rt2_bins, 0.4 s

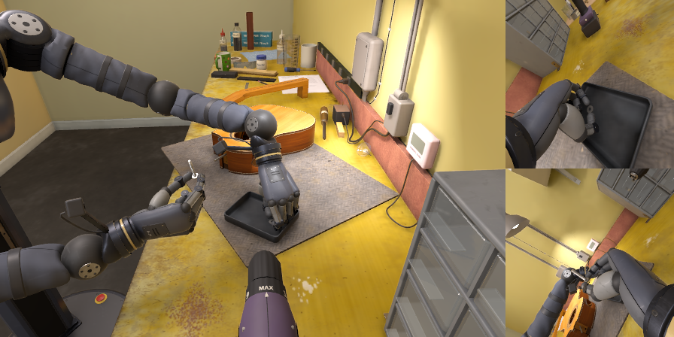R 552 213 159, -18 96 20, 98 17 4, 3, tips 16 33 124, 16 58 125, 7 44 65, -10 42 58, -22 41 53. L 658 329 4, 4 -3 -100, -76 64 -5, 9, tips 18 -30 106, 18 -64 108, 6 -44 74, -10 -40 66, -21 -39 60. Camera 925 -146 495, -47 70 -53, 84 53 -4

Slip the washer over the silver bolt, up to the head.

0 128 128 128 128 128 128 254 128 128 128 129 127 127 128 128 128 128 128 128 128 128 128 128 128 128 128 128 128 249 127 125 128 128 131 128 128 128 128 128 128 128 128 128 128
